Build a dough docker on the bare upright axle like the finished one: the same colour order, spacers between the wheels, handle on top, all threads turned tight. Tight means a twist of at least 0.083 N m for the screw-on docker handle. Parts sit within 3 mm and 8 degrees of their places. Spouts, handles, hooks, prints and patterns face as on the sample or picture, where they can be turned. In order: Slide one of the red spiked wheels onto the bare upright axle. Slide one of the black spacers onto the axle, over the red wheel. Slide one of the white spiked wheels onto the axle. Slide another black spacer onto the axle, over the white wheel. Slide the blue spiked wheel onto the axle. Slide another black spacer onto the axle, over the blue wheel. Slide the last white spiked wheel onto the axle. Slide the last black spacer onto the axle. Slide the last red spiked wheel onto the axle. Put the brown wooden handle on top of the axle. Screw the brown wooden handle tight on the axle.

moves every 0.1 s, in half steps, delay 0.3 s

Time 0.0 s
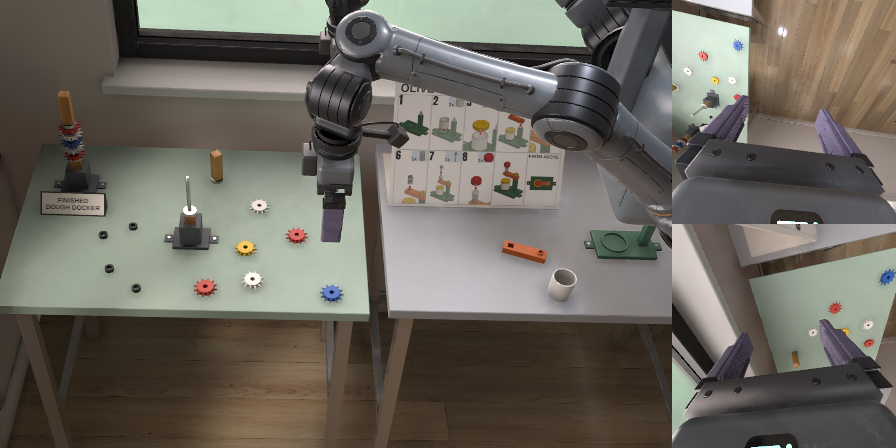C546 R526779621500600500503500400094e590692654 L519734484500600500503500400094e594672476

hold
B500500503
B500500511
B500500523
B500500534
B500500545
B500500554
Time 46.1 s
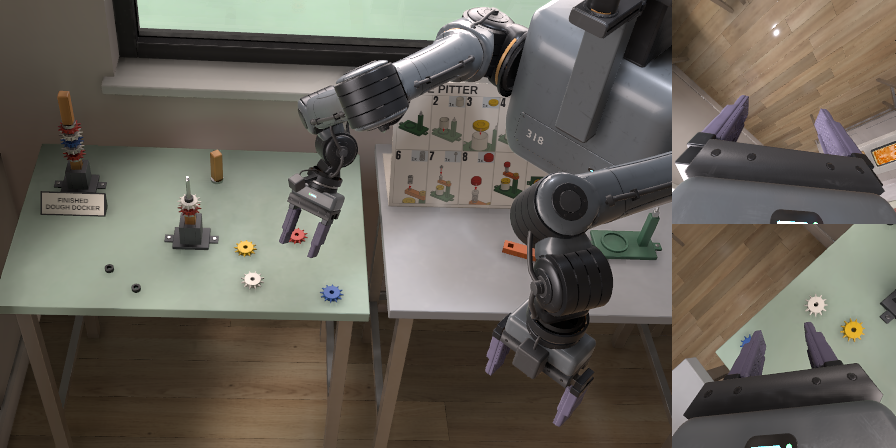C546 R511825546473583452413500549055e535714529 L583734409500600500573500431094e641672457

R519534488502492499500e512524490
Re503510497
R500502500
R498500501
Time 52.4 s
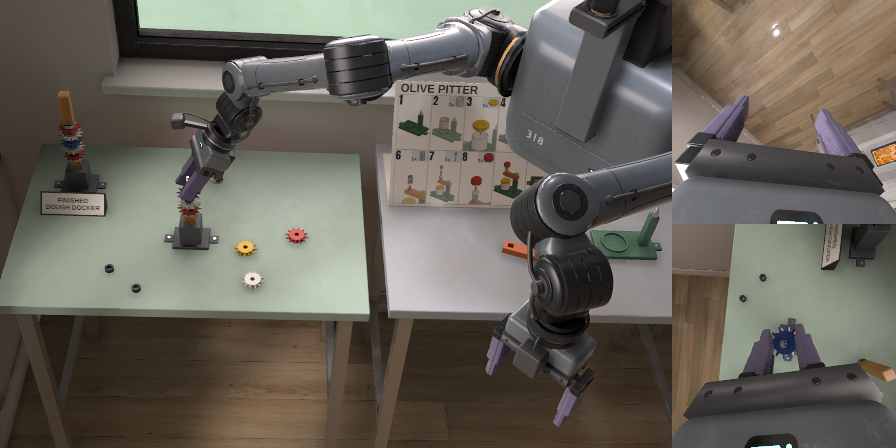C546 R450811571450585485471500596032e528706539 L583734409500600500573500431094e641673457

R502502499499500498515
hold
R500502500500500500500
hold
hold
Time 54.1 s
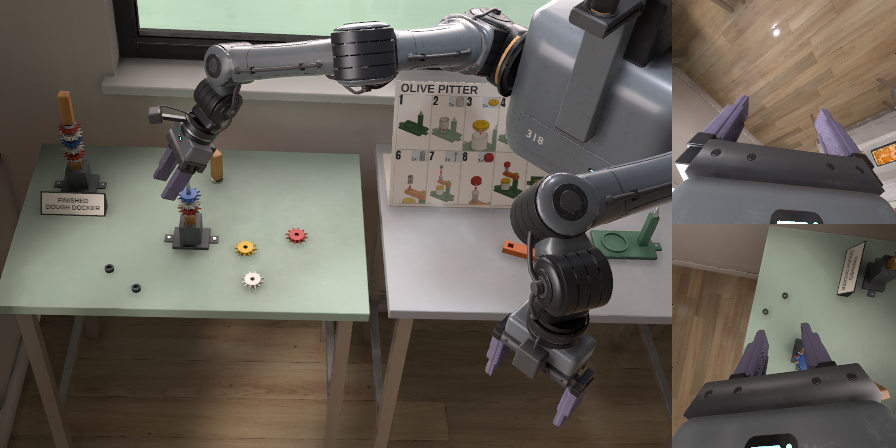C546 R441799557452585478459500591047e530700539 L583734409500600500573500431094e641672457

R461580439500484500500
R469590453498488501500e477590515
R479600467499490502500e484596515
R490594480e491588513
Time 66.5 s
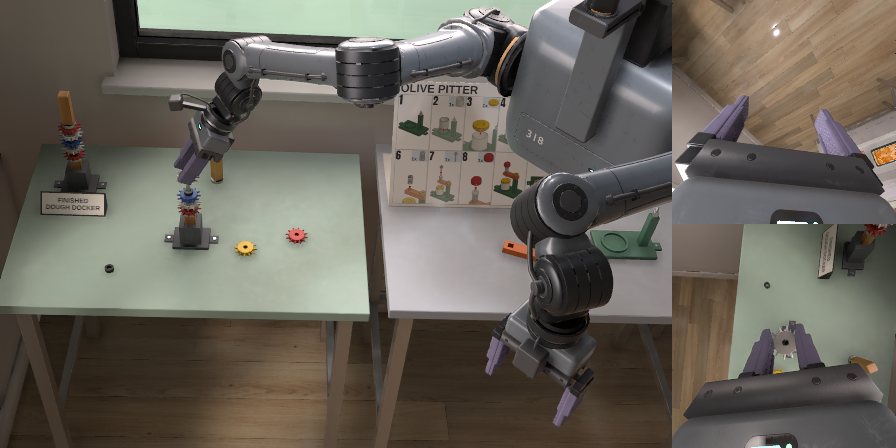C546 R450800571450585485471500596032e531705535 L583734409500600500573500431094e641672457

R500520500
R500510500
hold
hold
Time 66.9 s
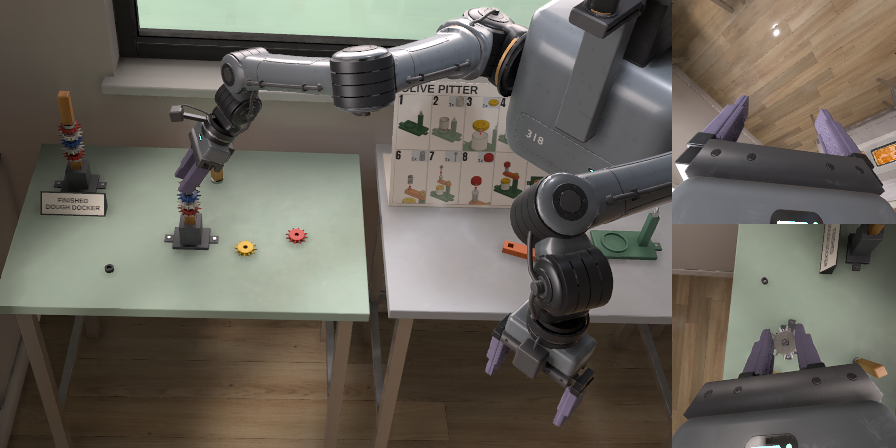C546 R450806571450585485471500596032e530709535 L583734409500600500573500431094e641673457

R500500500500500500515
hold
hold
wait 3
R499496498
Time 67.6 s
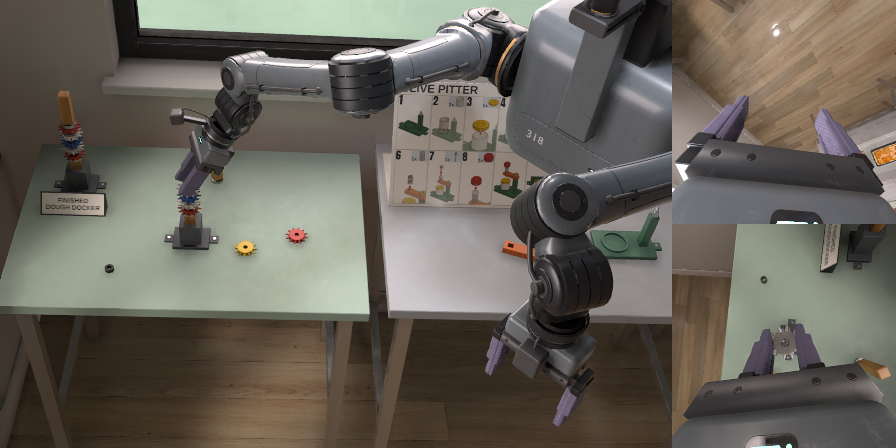C546 R450807571450585485471500596032e530710535 L583734409500600500573500431094e641672457

R494476495
R483458491
R457468475500498500500
R433492458500498500486e482504516
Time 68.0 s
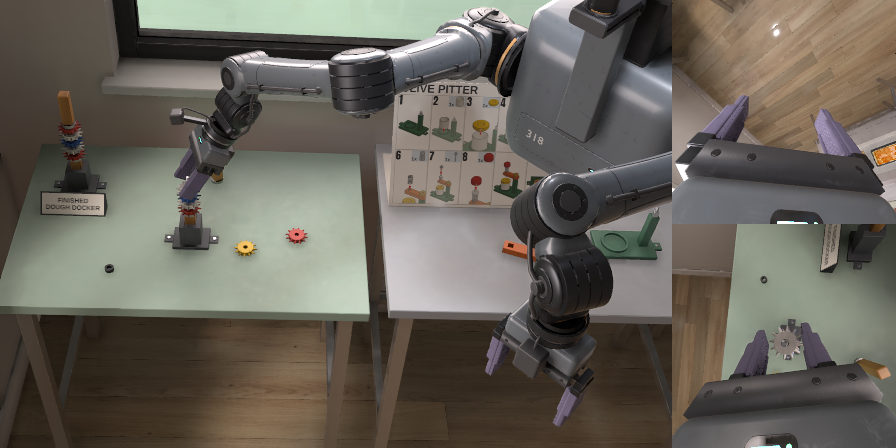C546 R450807571450585485471500596047e530710535 L583734409500600500573500431094e641672457

R422522450500498500500
R418540450500498500500
R419550451500498500500
R419552451500498500500
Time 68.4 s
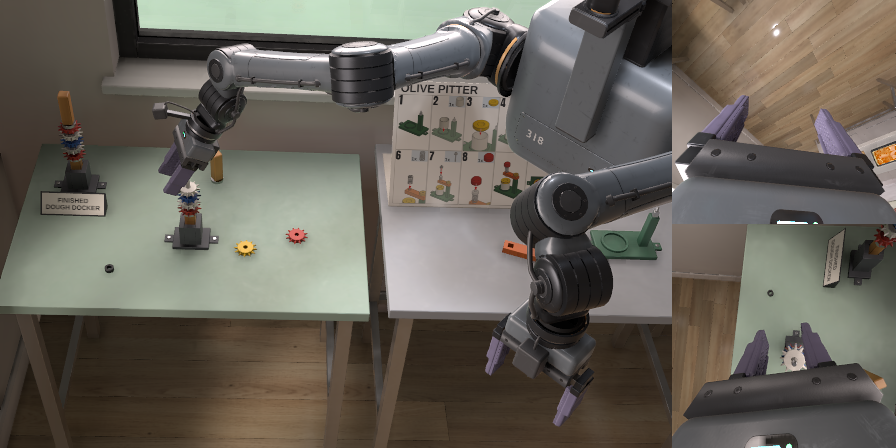C546 R441802565450585484470500595047e529708536 L583734409500600500573500431094e641672457

R426562455500498500500
R436576461501498502500
R454590472
R470596482
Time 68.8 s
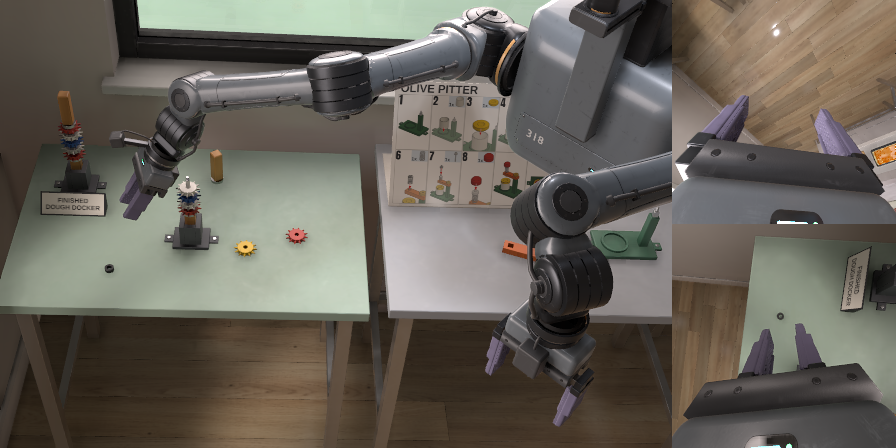C546 R423811554451586484469500595033e520719543 L583734409500600500573500431094e641672457

R483582493
R496560499
R500532500
hold
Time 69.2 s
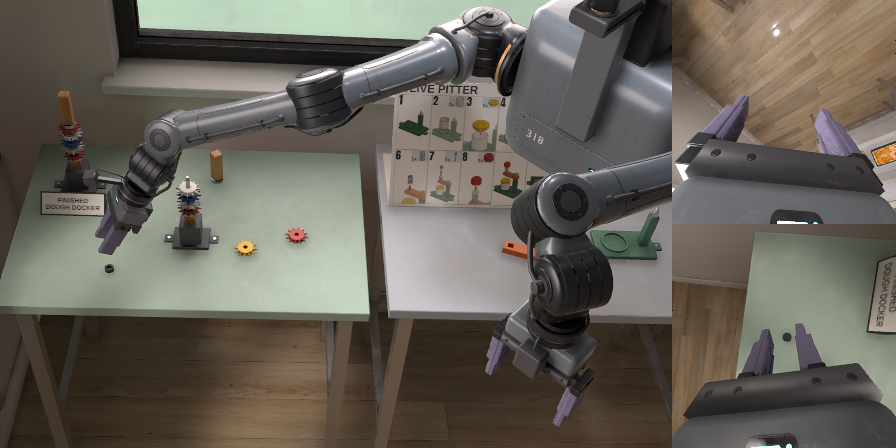C546 R412830547451586484468500595033e513737554 L583734409500600500573500431094e641672456

hold
hold
R500520500e500528508
R498536501e502544520
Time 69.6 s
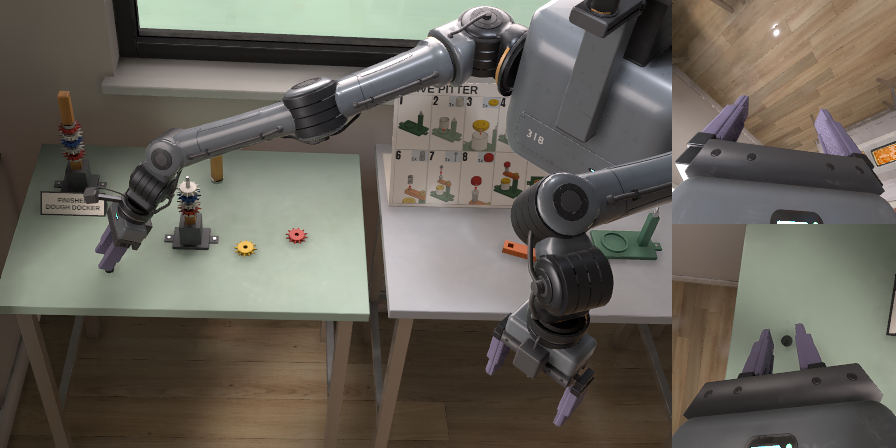C546 R411838547451585484468500595033e513744558 L583734409500600500573500431094e641672457

R502534501500498500500e499536519
R501518502
R499508498
hold
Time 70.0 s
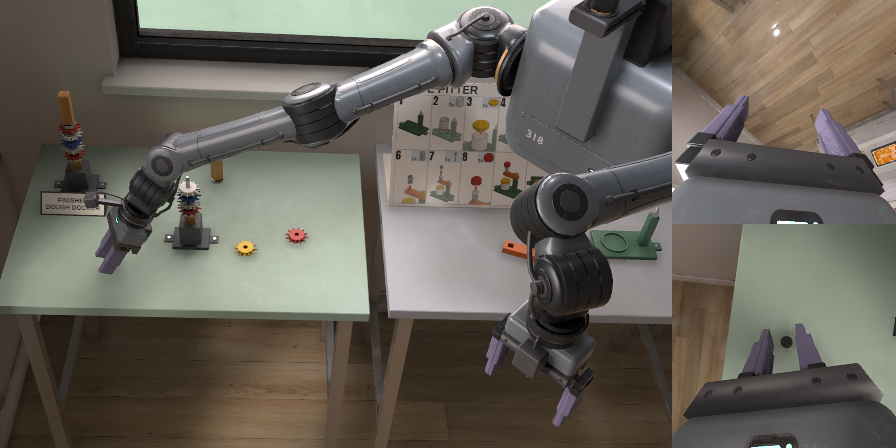C546 R411842547451586484468500595033e513749560 L583734409500600500573500431094e641672457

hold
R501500502500500500481
R500500500
hold
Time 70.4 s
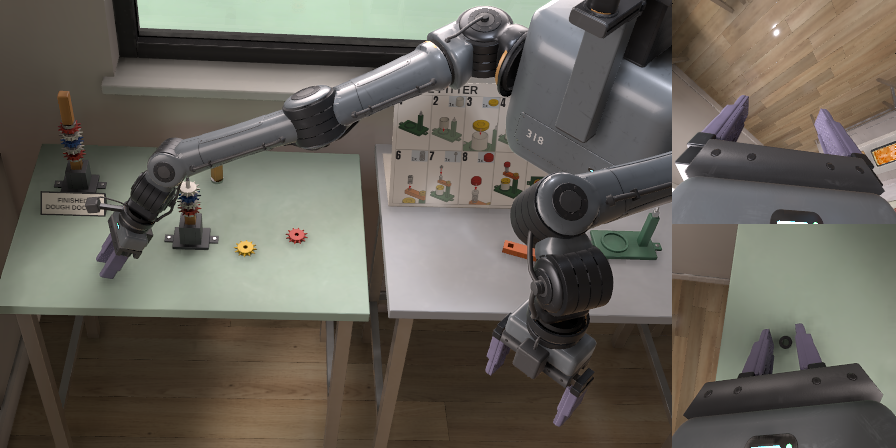C546 R411844547451585483467500594033e513751562 L583734409500600500573500431094e641672457

hold
hold
hold
hold
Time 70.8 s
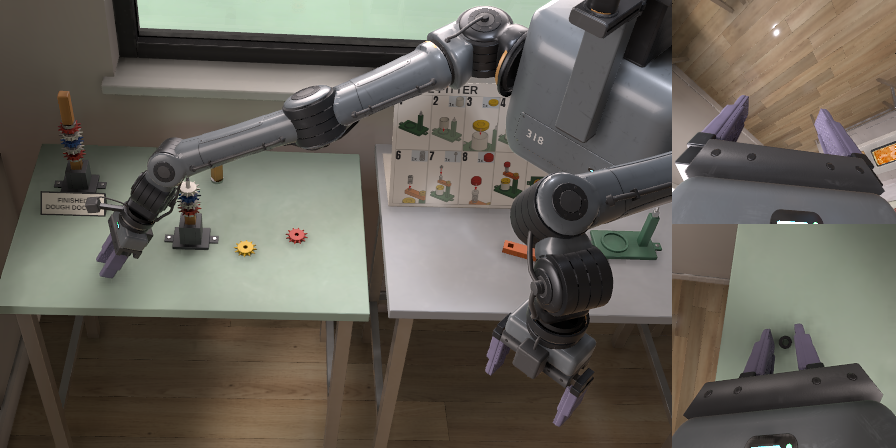C546 R411844547451585483467500594023e513751562 L583734409500600500573500431094e641672457

R500500500500500500495
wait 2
R500472500500500500504
R502444501
R507416502
R518402511
R536400523
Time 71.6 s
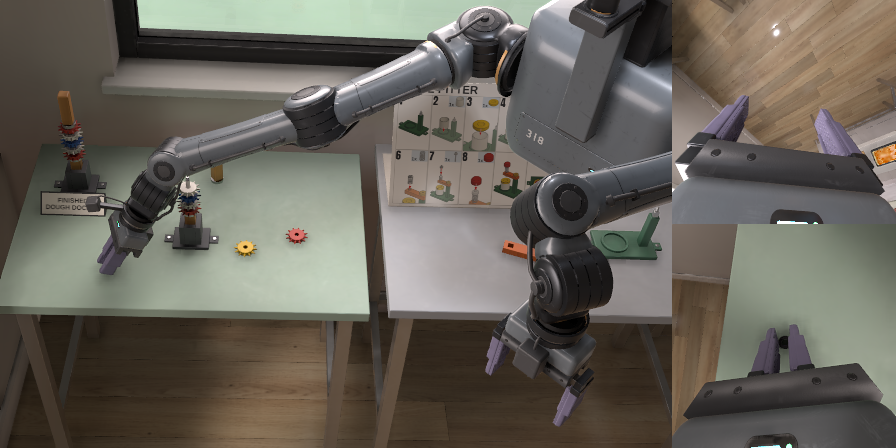C546 R412842548451585483467500594018e513749560 L583734409500600500573500431094e641672457

R552410532
R567424541
R575434546e535436458
R579438547499500498500e537444464
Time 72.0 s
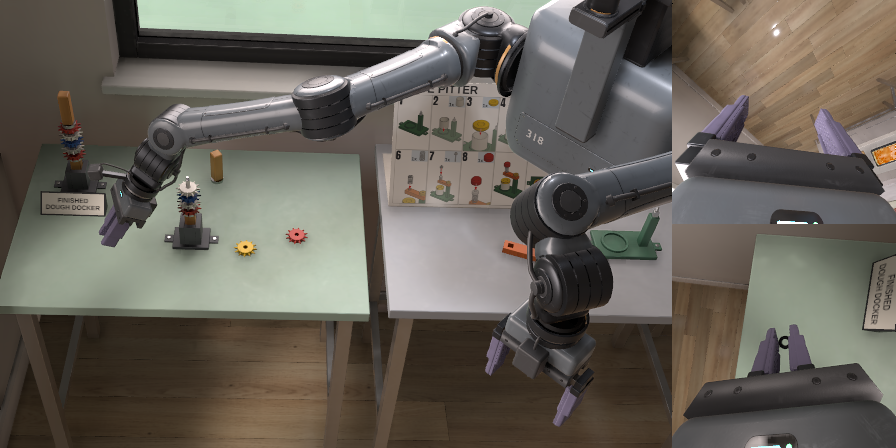C546 R416822550450585483467500594017e517733547 L583734409500600500573500431094e641672457

R580440549e533452471
R581446549
R579454547
R562478538
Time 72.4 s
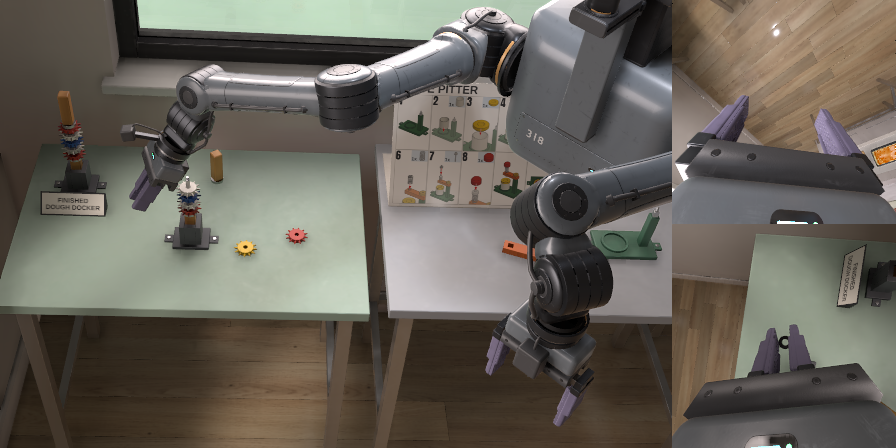C546 R431806560450585483467500594017e526720537 L583734409500600500573500431094e641672457

R539502526
R519508513
hold
hold
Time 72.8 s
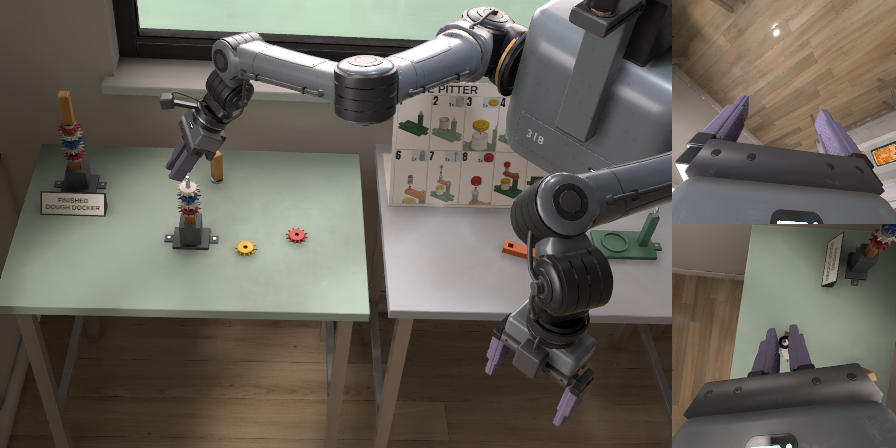C546 R448797569450585483467500595017e532712532 L583734409500600500573500431094e641672456

R500502500
hold
hold
R502508499
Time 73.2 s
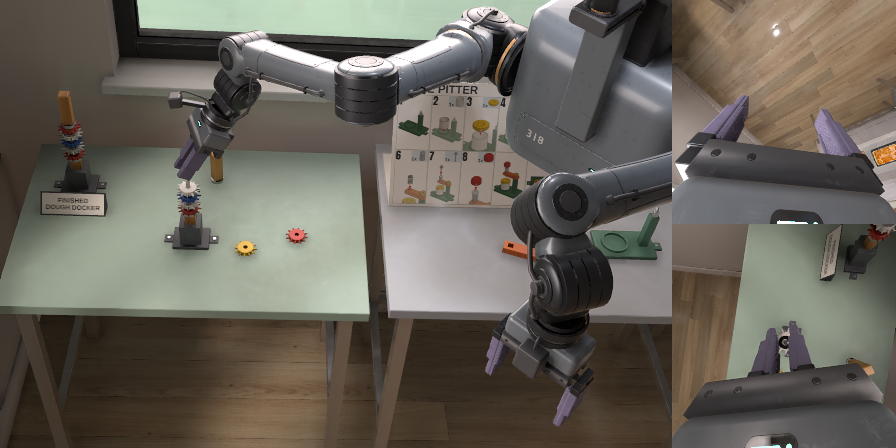C546 R450798571451585483467500594017e532713532 L583734409500600500573500431094e641672456

R502516499
R500522500
R500526500
R500526500
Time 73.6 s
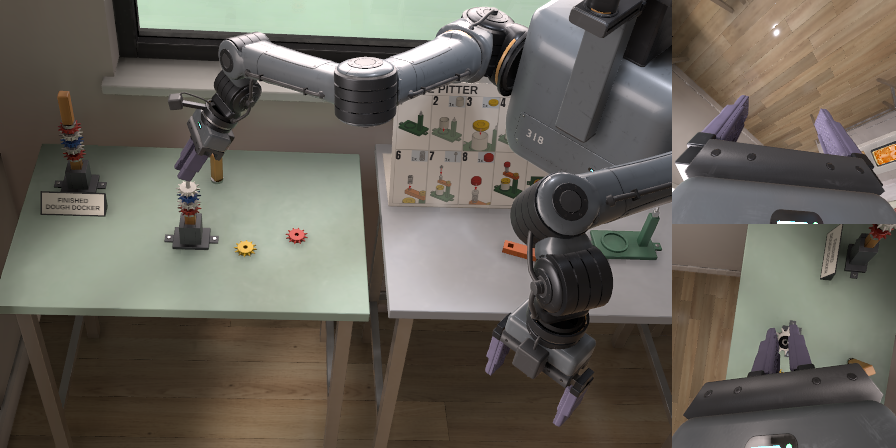C546 R450799571451585483467500594017e532713532 L583734409500600500573500431094e641672456

R500524500
R500516500
hold
hold
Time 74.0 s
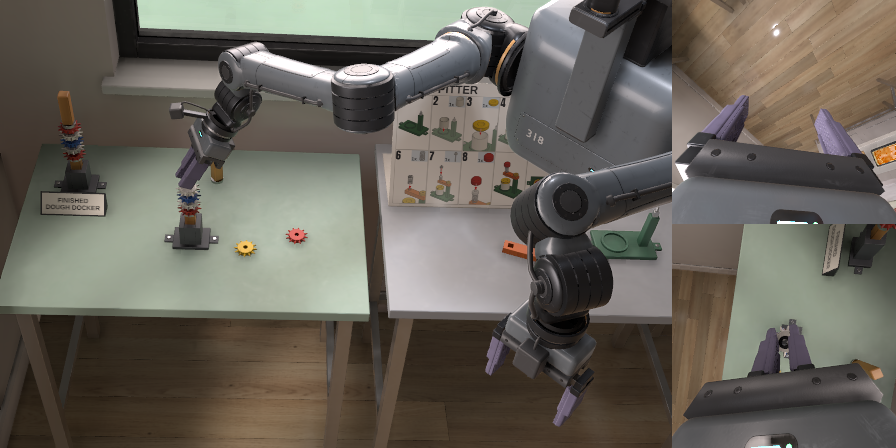C546 R450805571451585483467500594017e531717532 L583734409500600500573500431094e641672456

R500500500500500500515
hold
hold
hold
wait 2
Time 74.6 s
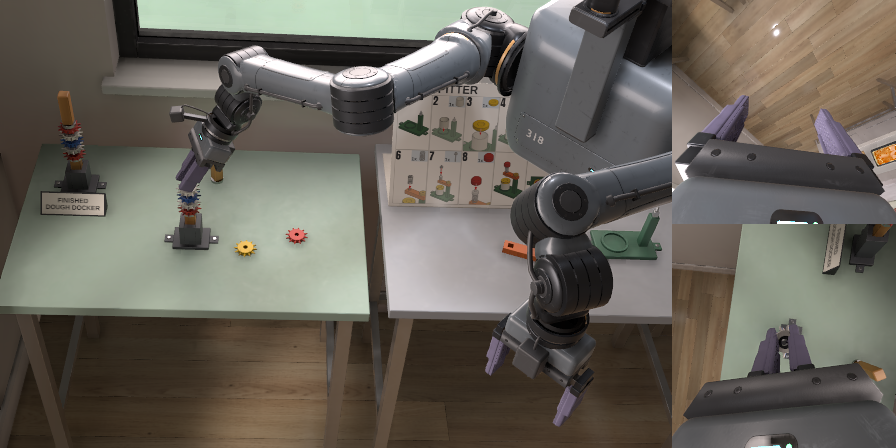C546 R450806571451585483467500594017e531718532 L583734409500600500573500431094e641672456

R502496501500500500523
R514482506
R533468511
R565476520e519476488
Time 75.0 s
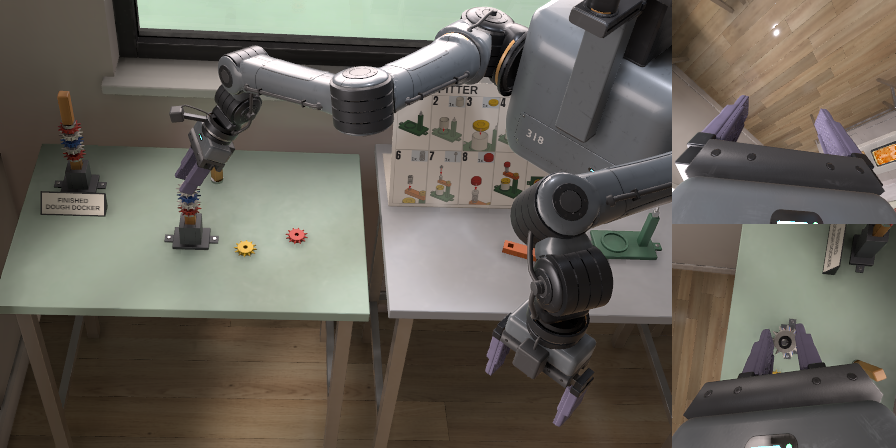C546 R450806571451585483467500594039e531718532 L583734409500600500573500431094e641672456

R591498525500496500500e517484488
R600524520500490500500e508500493
R598546512500486500500e496512501
R593560505499484498500e482502516
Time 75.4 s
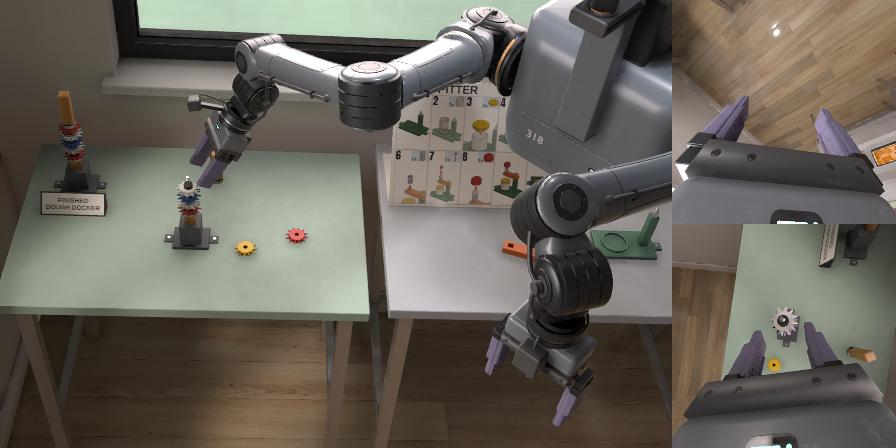C546 R461801574450585483467500594056e533714530 L583734409500600500573500431094e641672457

R589568498499482498500e475508520
R584570495500480500500
R585572497500480500500e463534530
R581576499499480498500e451536544
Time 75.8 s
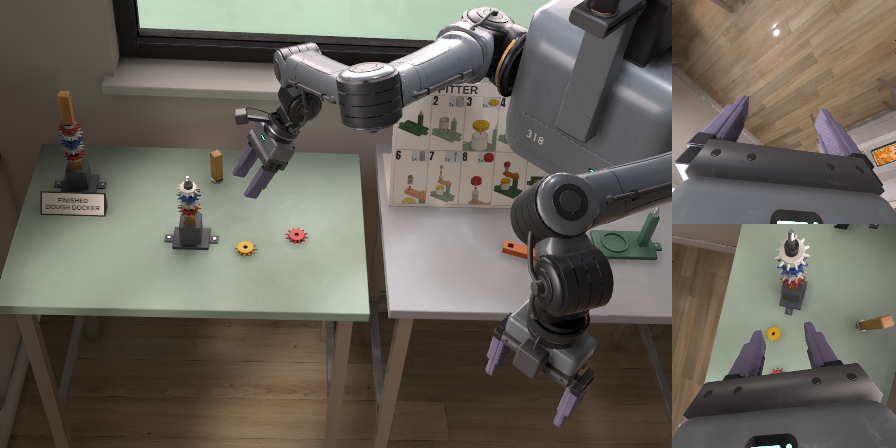C546 R482812576453585477457500590056e533714531 L583734409500600500573500431094e641672457

R570576498500482500500e461552537
R549566498500488500500e477558521
R529552498499494498500e489546514
R508528500 Le501496502
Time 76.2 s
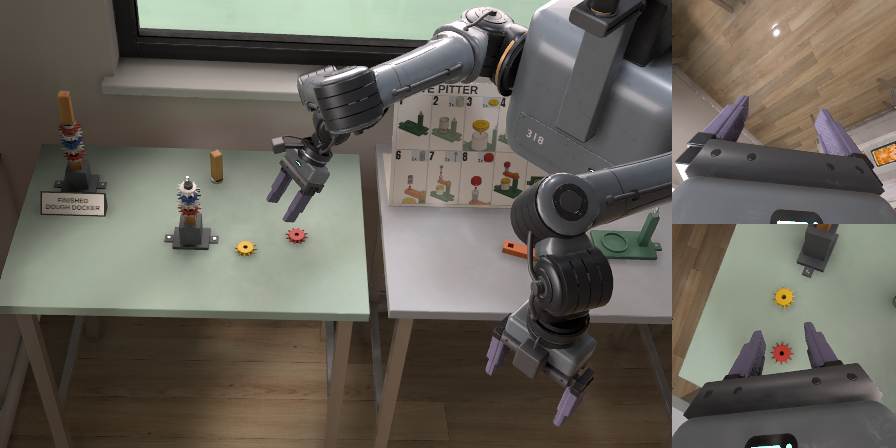C546 R500828576457585471444500583056e526721537 L583734409500600500573500431094e641672457

R502508501500498500500
R500500500
hold
hold
